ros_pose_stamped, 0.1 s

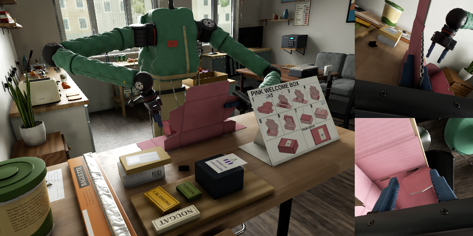R 651 -335 92, -3 25 -97, -100 1 3, 56. L 787 -50 166, 6 -100 -1, -96 -6 26, 2. Base. Camera 1709 -650 526, -87 34 -36, 38 92 -5
right_pose: {position: {x: 0.6514, y: -0.3346, z: 0.0924}, orientation: {x: -0.696, y: 0.707, z: 0.100, w: 0.080}}
right_gripper: {position: 0.0555}
left_pose: {position: {x: 0.7868, y: -0.0499, z: 0.1664}, orientation: {x: 0.576, y: -0.415, z: 0.446, w: 0.545}}
left_gripper: {position: 0.0024}
base: {forward: 0.0000, left: 0.0000, turn_left: 0.000}

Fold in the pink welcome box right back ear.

right_pose: {position: {x: 0.6824, y: -0.3567, z: 0.0953}, orientation: {x: -0.584, y: 0.787, z: 0.174, w: 0.092}}
right_gripper: {position: 0.0405}
left_pose: {position: {x: 0.7848, y: -0.0510, z: 0.1550}, orientation: {x: 0.574, y: -0.417, z: 0.445, w: 0.547}}
left_gripper: {position: 0.0000}
